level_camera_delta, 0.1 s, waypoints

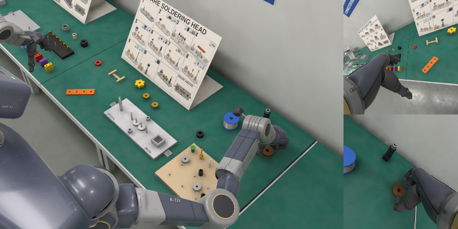R 324 1080 812, 0 100 0, 80 0 60, 32, tips 15 15 109, 15 79 109, 6 44 74, -10 40 66, -21 39 60. L -472 903 1081, 0 100 0, -31 0 -95, 96, tips 15 12 123, 21 -106 124, 4 -106 125, -13 -107 122, -28 -104 102. Base. Camera 1097, 0 74 67, 100 0 0

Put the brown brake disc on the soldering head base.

R502506497500500500499t500500500i500500500m500500500r500500501l500500500 L500500500501500500500 B500499500
